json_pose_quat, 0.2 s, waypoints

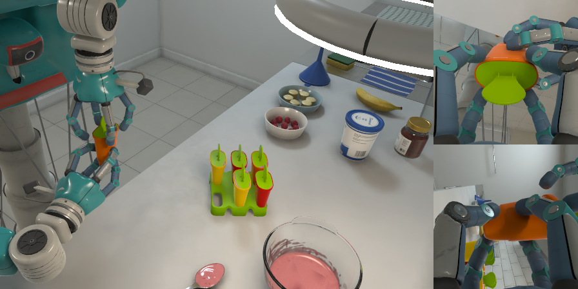R 422 -38 139, -33 93 14, 71 15 68, 29, tips 0 -17 122, 22 0 123, 0 25 123, -18 0 122. L 418 -28 197, 0 0 -100, 90 -43 0, 56, tips 0 35 123, 34 0 123, 0 -35 123, -35 0 123. Camera 889 -396 602, -42 68 -60, 82 56 7
{"right": {"position": [0.422, -0.038, 0.139], "rotation": [0.410, -0.153, -0.638, -0.634], "gripper": 0.029, "thumb": [0.000, -0.017, 0.122], "index": [0.022, 0.000, 0.123], "middle": [0.000, 0.025, 0.123], "ring": [-0.018, 0.000, 0.122]}, "left": {"position": [0.418, -0.028, 0.197], "rotation": [0.002, 0.846, 0.533, 0.001], "gripper": 0.056, "thumb": [0.000, 0.035, 0.123], "index": [0.034, 0.000, 0.123], "middle": [0.000, -0.035, 0.123], "ring": [-0.035, 0.000, 0.123]}}

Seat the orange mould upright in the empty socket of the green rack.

{"right": {"gripper": 0.014, "thumb": [0.000, -0.002, 0.114], "index": [-0.003, 0.002, 0.110], "middle": [0.001, -0.002, 0.110], "ring": [0.004, 0.002, 0.109]}, "left": {"rotation": [0.002, 0.846, 0.533, 0.000], "gripper": 0.032, "thumb": [0.000, 0.030, 0.123], "index": [0.029, 0.000, 0.123], "middle": [0.000, -0.022, 0.123], "ring": [-0.022, 0.000, 0.123]}}
